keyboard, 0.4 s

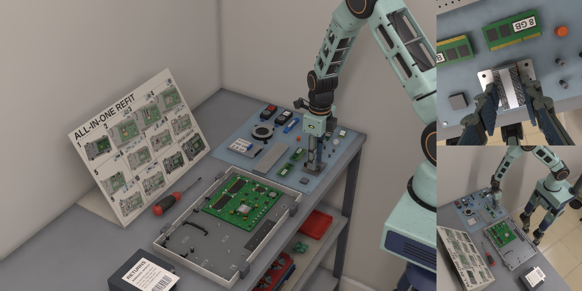R 264 1046 1314, 0 100 0, 57 0 82, 31. Base. Camera 1077, -2 60 80, 100 3 0

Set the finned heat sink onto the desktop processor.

> a22 r53 s19 x12
